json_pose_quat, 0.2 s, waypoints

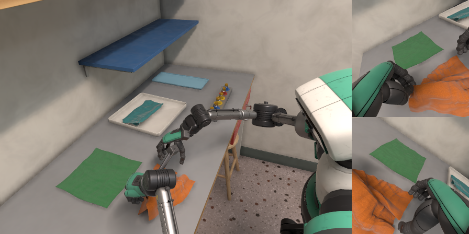R 597 -95 95, -2 15 -99, 100 2 -2, 66, tips 15 6 124, 21 87 125, 4 87 125, -13 88 121, -26 86 110. L 598 91 115, -1 -29 -96, -100 7 -1, 0, tips 14 -52 119, 22 -59 125, 4 -56 125, -12 -52 122, -28 -54 109. Base. Camera 277 526 760, 35 -75 -56, -92 -40 -5
{"right": {"position": [0.597, -0.095, 0.095], "rotation": [0.059, -0.698, -0.712, -0.047], "gripper": 0.066, "thumb": [0.015, 0.006, 0.124], "index": [0.021, 0.087, 0.125], "middle": [0.004, 0.087, 0.125], "ring": [-0.013, 0.088, 0.121], "little": [-0.026, 0.086, 0.110]}, "left": {"position": [0.598, 0.091, 0.115], "rotation": [0.103, 0.674, -0.724, 0.102], "gripper": 0.000, "thumb": [0.014, -0.052, 0.119], "index": [0.022, -0.059, 0.125], "middle": [0.004, -0.056, 0.125], "ring": [-0.012, -0.052, 0.122], "little": [-0.028, -0.054, 0.109]}, "base": [0.000, 0.000, 0.000]}

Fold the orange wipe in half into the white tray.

{"right": {"position": [0.596, -0.062, 0.110], "rotation": [0.123, -0.690, -0.705, -0.107], "gripper": 0.038, "thumb": [0.016, 0.021, 0.123], "index": [0.021, 0.079, 0.125], "middle": [0.004, 0.082, 0.125], "ring": [-0.013, 0.083, 0.121], "little": [-0.027, 0.085, 0.109]}, "left": {"rotation": [0.106, 0.674, -0.724, 0.104], "thumb": [0.022, -0.086, 0.092], "index": [0.019, -0.030, 0.111], "middle": [0.005, -0.042, 0.118], "little": [-0.028, -0.055, 0.109]}}
